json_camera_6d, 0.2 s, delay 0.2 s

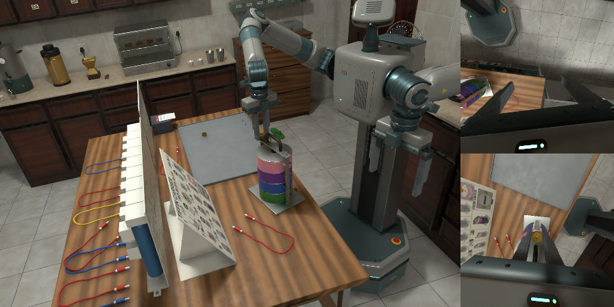R 124 -72 1325, 11 84 54, 88 -33 34, 31. L 454 69 939, 11 84 54, 50 42 -76, 128. Base. Camera 915, -11 -84 -53
{"right": {"position": [0.124, -0.072, 1.325], "rotation": [-0.465, -0.435, 0.771, 0.878, -0.335, 0.341], "gripper": 0.031}, "left": {"position": [0.454, 0.069, 0.939], "rotation": [0.862, -0.349, 0.368, 0.495, 0.422, -0.760], "gripper": 0.128}, "base": [0.000, 0.000, 0.000]}

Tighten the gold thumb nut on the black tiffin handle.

{"right": {"position": [0.123, -0.072, 1.325], "rotation": [-0.873, -0.171, 0.456, 0.473, -0.520, 0.711], "gripper": 0.031}, "left": {"position": [0.454, 0.069, 0.939], "rotation": [0.862, -0.349, 0.368, 0.495, 0.420, -0.760], "gripper": 0.128}, "base": [0.000, 0.000, 0.000]}
